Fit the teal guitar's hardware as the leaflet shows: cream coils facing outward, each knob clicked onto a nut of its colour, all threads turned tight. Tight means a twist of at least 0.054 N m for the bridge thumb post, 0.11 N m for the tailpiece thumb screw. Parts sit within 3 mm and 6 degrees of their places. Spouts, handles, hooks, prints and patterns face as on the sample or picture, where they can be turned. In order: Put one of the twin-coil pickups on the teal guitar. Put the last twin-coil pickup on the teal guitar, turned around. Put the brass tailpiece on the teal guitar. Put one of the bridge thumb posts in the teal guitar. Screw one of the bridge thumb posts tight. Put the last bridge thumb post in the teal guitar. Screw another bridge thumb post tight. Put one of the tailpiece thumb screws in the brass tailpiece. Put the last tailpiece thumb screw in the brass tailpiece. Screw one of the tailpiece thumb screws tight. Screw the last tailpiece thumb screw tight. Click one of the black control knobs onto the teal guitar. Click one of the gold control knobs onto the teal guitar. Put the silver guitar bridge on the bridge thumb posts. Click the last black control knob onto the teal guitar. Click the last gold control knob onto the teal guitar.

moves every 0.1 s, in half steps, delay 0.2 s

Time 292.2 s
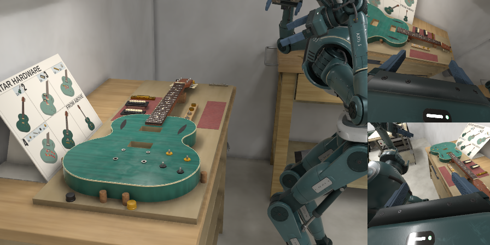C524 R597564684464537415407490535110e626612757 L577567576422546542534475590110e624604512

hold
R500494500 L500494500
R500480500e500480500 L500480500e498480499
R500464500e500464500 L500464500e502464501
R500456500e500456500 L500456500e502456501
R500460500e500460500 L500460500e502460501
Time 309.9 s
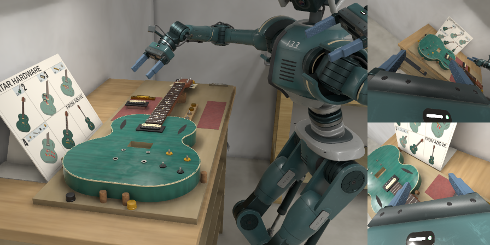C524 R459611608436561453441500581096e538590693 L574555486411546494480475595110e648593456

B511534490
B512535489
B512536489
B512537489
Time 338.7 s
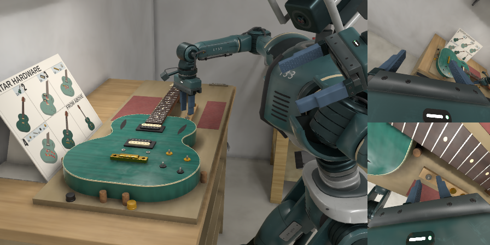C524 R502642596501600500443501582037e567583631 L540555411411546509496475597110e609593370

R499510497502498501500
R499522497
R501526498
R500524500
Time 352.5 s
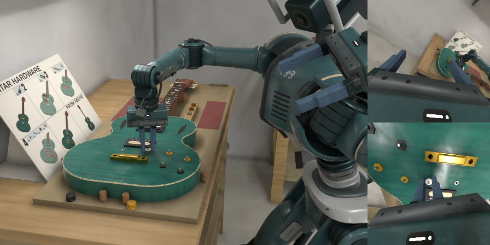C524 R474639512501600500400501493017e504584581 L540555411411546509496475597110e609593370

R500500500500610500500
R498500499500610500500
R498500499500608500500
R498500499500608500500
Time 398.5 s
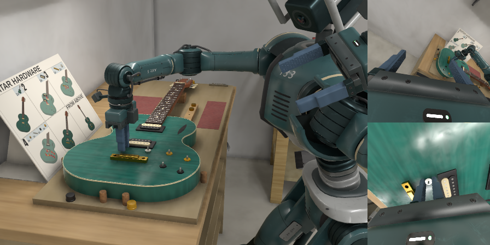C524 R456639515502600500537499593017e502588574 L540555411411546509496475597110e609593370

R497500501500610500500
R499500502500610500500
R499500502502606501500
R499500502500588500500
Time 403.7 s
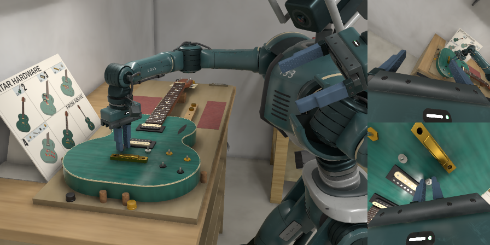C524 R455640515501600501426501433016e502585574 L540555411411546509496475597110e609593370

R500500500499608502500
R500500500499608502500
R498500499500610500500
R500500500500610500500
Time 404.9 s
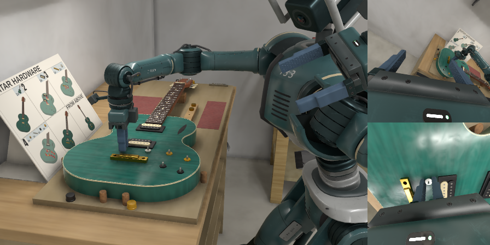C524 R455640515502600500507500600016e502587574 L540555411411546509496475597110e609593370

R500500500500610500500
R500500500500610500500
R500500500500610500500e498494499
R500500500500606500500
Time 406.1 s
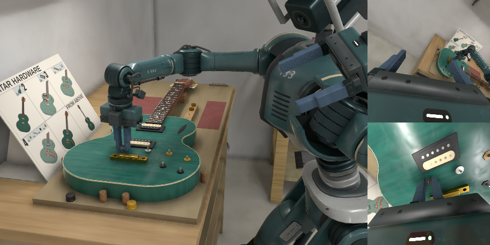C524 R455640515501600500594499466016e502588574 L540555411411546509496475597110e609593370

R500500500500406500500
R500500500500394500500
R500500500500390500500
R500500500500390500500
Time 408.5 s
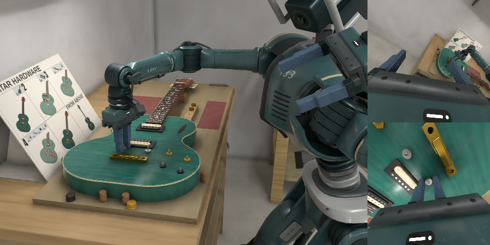C524 R455640515501600500448501415022e502585574 L540555411411546509496475597110e609593370

R500500500500394500500
R500500500500412500500
R500500500500434500500
R500500500500464500500
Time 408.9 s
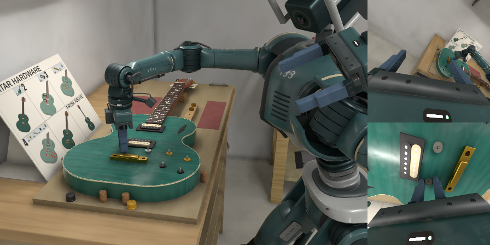C524 R455640515501600500528500404022e502585574 L540555411411546509496475597110e609593370

hold
hold
R500500500500500500478
hold
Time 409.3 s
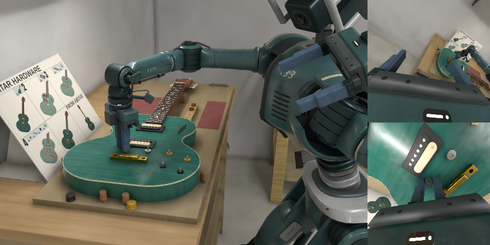C524 R455640515501600500564499423022e502585574 L540555411411546509496475597110e609593370

hold
hold
R500500500500502500500
R500500500500516500500
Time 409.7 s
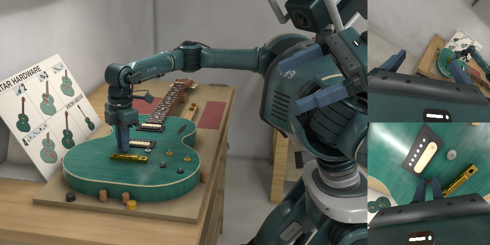C524 R455640515501600500564499423017e502585574 L540555411411546509496475597110e609593370

R500500500500536500500
R500500500500566500500
R500500500500594500500
R500500500500606500500
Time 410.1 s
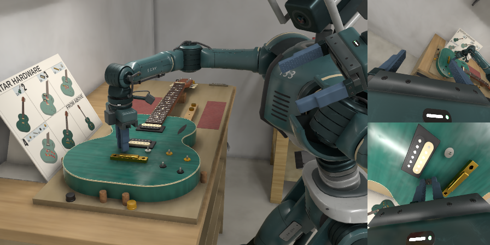C524 R455640515501600500557499418017e502585574 L540555411411546509496475597110e609593370

R500500500500608500500
R500500500500610500500
R500500500500610500500
R500500500500610500500
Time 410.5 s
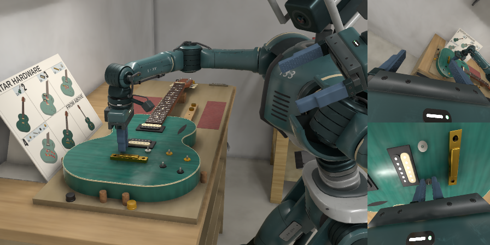C524 R455640515501600500480500402017e502585574 L540555411411546509496475597110e609593370

R500500500500610500500
R500500500500608500500
R500500500500608500500
R500500500500610500500
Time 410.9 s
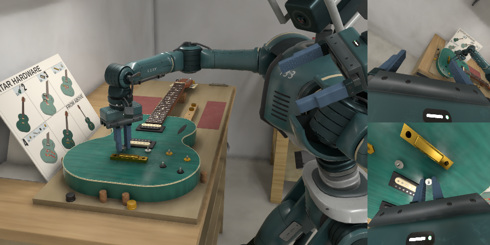C524 R455640515501600500414501449017e502585574 L540555411411546509496475597110e609593370

R500500500500610500500
R498500499500610500500
R498500499500610500500
R498500499499610502500
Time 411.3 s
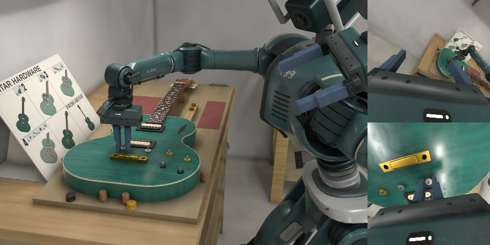C524 R455640515501600500402501518017e502586574 L540555411411546509496475597110e609593370

R498500499499610502500
R498500499500608500500
R498500499500608500500
R498500499500610500500
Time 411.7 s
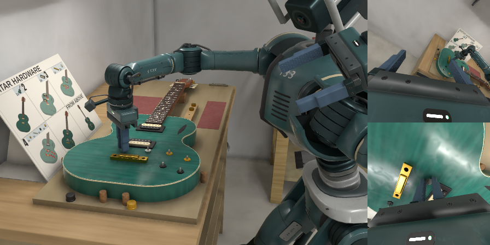C524 R456640515501600500456500590017e502587574 L540555411411546509496475597110e609593370

R498500499500602500500
R498500499502564501500
R500500500500524500500
hold
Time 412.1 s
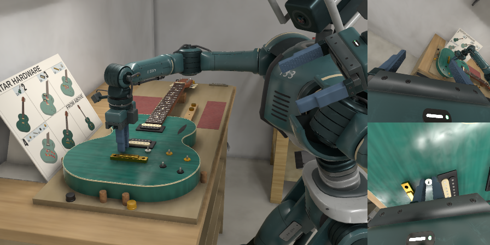C524 R455640515502600500526500597017e502587574 L540555411411546509496475597110e609593370

hold
R501500498500538500500
R501500498500572500500
R500500500500554500500
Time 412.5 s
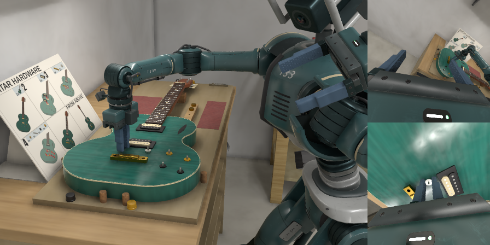C524 R455640515502600500544499590016e502588574 L540555411411546509496475597110e609593370

hold
hold
hold
R500500500502500501510
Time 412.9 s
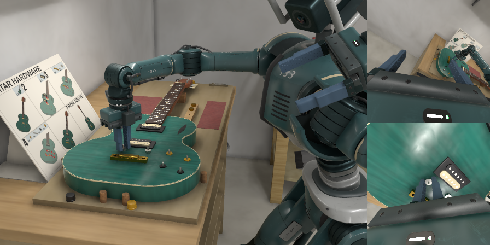C524 R455640515501600500571499570016e502588574 L540555411411546509496475597110e609593370

R500500500502500501507
hold
hold
hold
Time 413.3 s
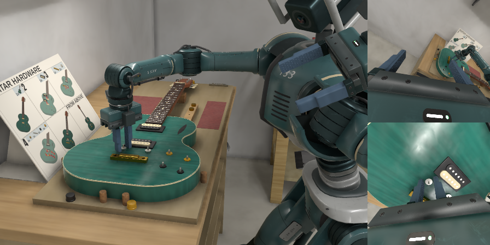C524 R455640515501600500572499570023e502588574 L540555411411546509496475597110e609593370

hold
R500482500
R501466503
R511460519500492500500
R522464542498484499515
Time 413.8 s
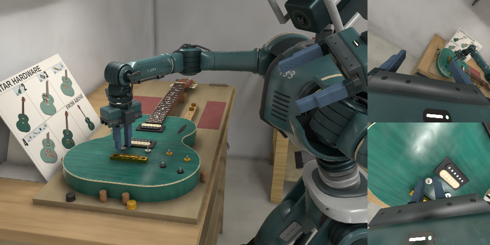C524 R455638515501600501572499570023e502587574 L540555411411546509496475597110e609593370

R533468566498474499500
R541476586500466500500
R547484593500464500500
R547490596501464498500
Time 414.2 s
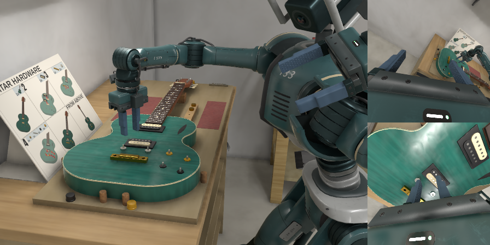C524 R460630524501600500563499578036e505584583 L540555411411546509496475597110e609593370

R547496596501462498500e556494582
R547498596500462500500
R548498594500462500500
R548502594501462498500
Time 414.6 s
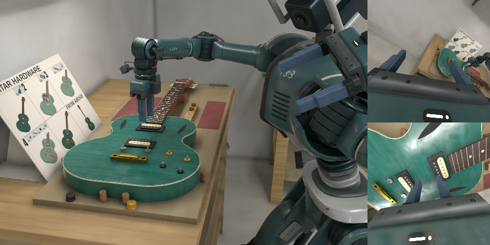C524 R471628547501600500535500594038e516583603 L540555411411546509497475597110e609593370

R547504596501464498500
R546504595501464498500
R546506595500462500500
R547510596500462500500
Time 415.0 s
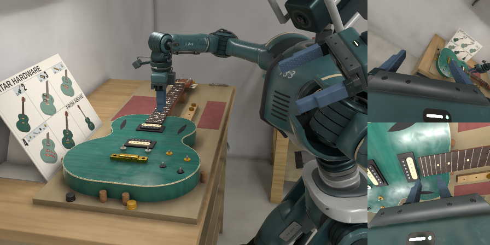C524 R482628569501600500508500600038e533584618 L540555411411546509497475597110e609593370

R547514596501462498500
R547516593501462498500
R547520593500462500500
R546524595500462500500
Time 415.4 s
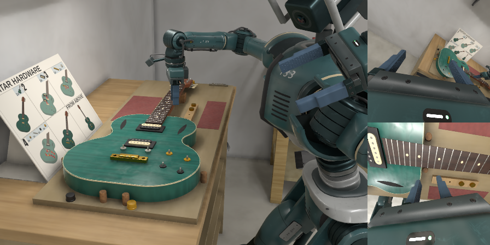C524 R491630587501600500483500598038e553584628 L540555411411546509496475597110e609593370

R545530592500464500500
R541536586500466500500
R531540566502474501500
R521540543503482499500
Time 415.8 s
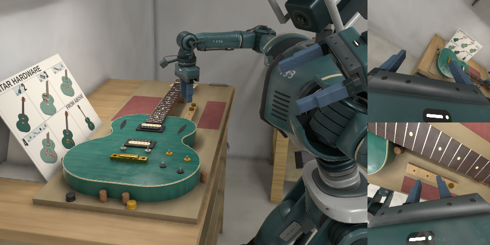C524 R502636610501600500453501588038e572582632 L540555411411546509496475597110e609593370

R511532523501490498500
R503520508500496500500
R501510503
R500504500
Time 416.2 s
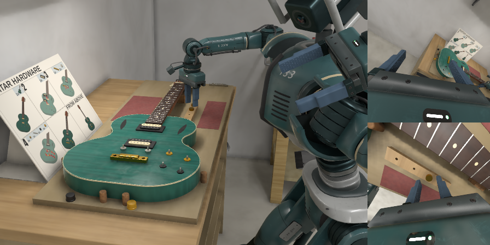C524 R506644618502600500443501582038e579581632 L540555411411546509496475597110e609593370

hold
hold
hold
R498510499
R498520499
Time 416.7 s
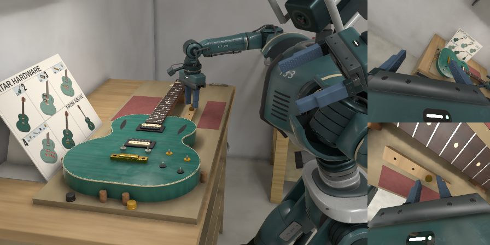C524 R506644618501600500443501582038e579581632 L540555411411546509496475597110e609593370

R500520500
R500512500
hold
hold
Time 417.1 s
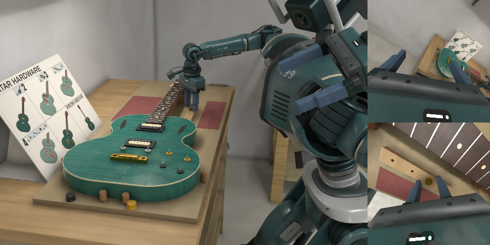C524 R506648618501600500443501582038e579581632 L540555411411546509496475597110e609593370

R500500500500502500462
hold
hold
hold
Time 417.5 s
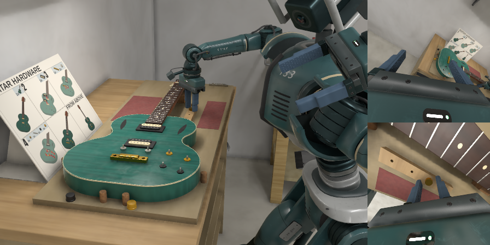C524 R506648618501600500443501582031e578581632 L540555411411546509496475597110e609593370

hold
hold
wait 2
R500484500
R501466498500498500500
